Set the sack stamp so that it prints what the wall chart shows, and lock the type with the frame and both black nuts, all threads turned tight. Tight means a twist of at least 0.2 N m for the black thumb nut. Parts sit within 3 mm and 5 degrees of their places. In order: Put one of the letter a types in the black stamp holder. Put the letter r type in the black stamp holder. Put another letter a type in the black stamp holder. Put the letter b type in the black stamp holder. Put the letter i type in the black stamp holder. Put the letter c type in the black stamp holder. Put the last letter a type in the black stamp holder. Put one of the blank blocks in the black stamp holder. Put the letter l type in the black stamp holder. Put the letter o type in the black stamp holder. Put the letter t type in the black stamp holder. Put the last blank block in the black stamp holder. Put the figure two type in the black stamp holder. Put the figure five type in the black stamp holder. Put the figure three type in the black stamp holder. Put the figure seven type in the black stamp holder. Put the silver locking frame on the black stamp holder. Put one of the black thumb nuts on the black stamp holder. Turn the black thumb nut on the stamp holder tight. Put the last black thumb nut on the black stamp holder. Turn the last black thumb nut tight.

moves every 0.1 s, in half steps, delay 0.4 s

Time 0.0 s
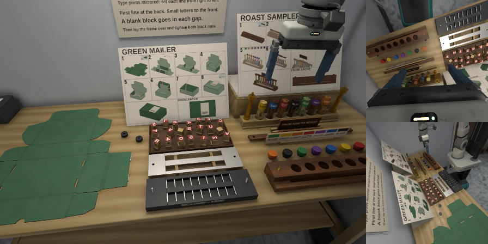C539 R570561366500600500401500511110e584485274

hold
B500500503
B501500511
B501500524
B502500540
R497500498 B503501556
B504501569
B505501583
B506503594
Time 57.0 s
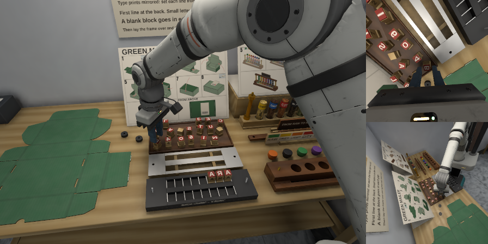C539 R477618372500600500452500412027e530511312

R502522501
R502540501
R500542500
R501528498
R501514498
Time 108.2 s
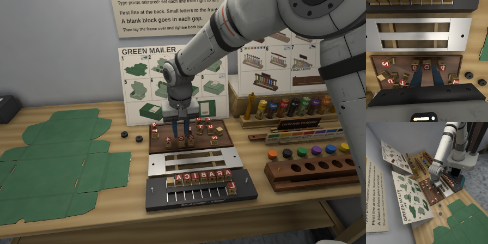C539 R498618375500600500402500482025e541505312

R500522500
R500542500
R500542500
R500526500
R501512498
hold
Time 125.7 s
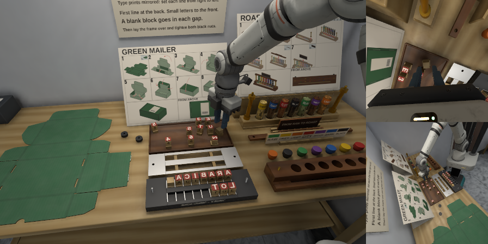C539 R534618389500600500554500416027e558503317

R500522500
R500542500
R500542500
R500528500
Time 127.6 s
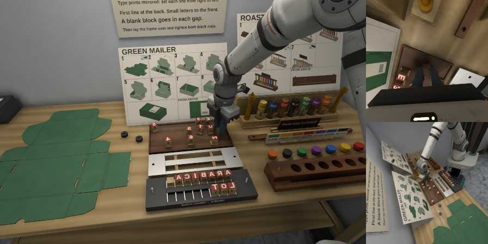C539 R533626389500600500554500416018e556506321

R494446477499504502500
R487468455497508501500
R476488424494512501500
R469494399494518501500
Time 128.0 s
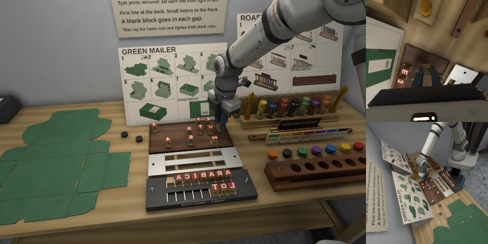C539 R533616389500600501554501416018e558502316

R467498381493524503500
R464500374492530504500
R462502371489532505500
R462500371488532504500
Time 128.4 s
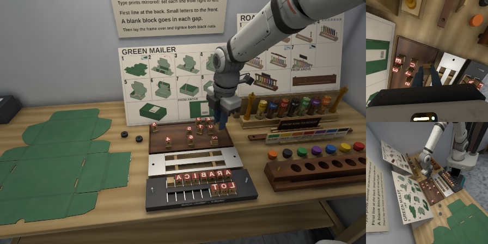C539 R529612374499600498546499411018e558496306

R464500374489528502500
R466500383491524503500
R472502406493518503500
R480506433494512501500
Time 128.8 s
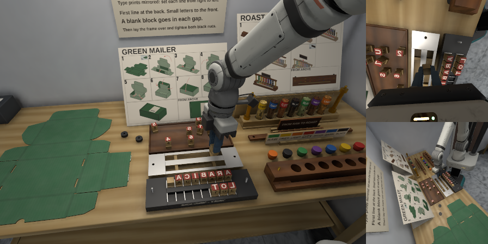C539 R521612348495600493525494403018e558490292

R488522463
R494534484497502501500
R498534496
R500524500
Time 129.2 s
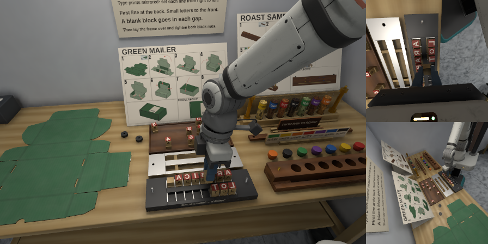C539 R515612328493599489512490401018e559487282

hold
R500502500
hold
hold
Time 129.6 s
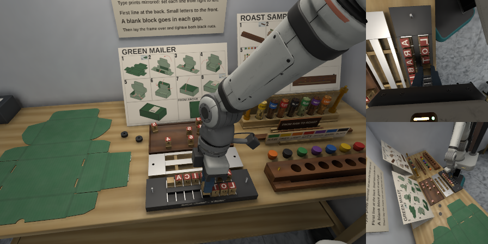C539 R514619325493599488511489401018e556488286

hold
R500502500
R502506501
R502510501
R502510501
R502506501
R502504504
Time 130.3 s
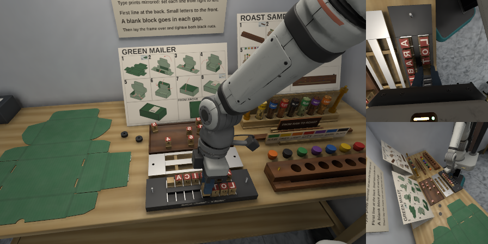C539 R514619325493599488511489401018e556489286

R502504504
R502506501505502496500
R500508500511502495500
R500510500512500493500
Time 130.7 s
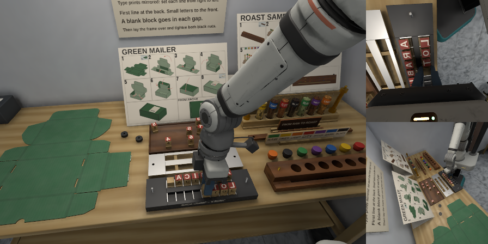C539 R515621326493599488511489401018e555489288

R500510500513500492500
R500510500513500492500
R498508499511500495500
hold
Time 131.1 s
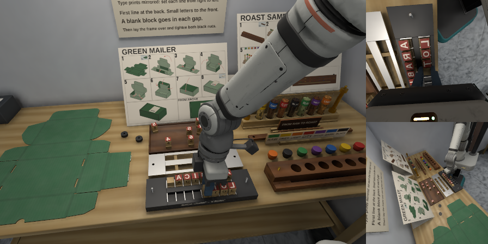C539 R515622326495600493510493401018e554489287

R500502500501500498500
hold
hold
R500500500
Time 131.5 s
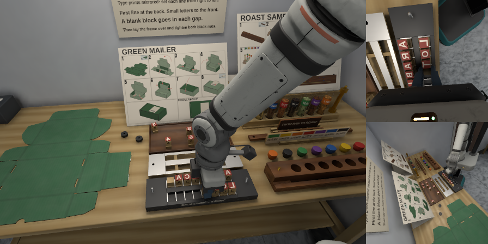C539 R515624325500600500510500400018e553489285

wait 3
R500500500500500500510
R500500500500500500509
hold
hold
R500496500
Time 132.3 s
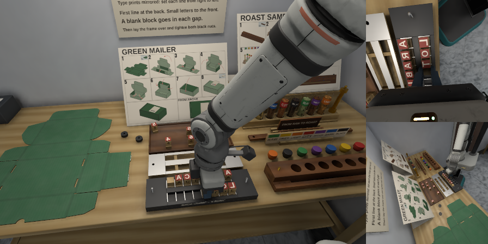C539 R515624325500600500510500400018e552489286

R500484500
R502470501
R503458507500506500500
R505458521500520500500
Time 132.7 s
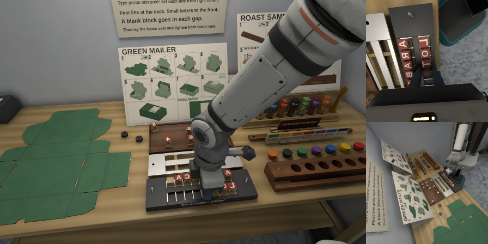C539 R515624325500600500510500400027e552489285

R512474547500546500500
R519492573500572500500
R524500600500594500500
R527498617500606500500
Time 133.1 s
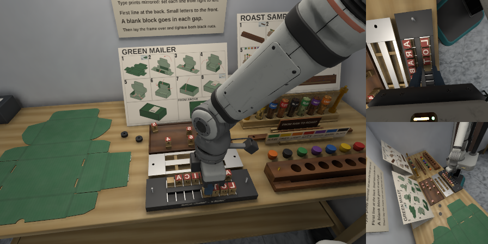C539 R515616327500600500504500400027e557487282

R530498624500612500500
R530500624500612500500
R528504613503606499500
R525508596503590499500
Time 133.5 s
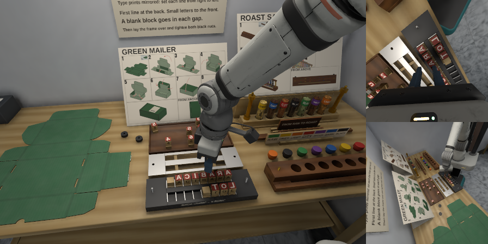C539 R520615347500600500444500417027e556490291

R516512566500564500500
R509514540500540500500
R503510517
R501502506503504499500
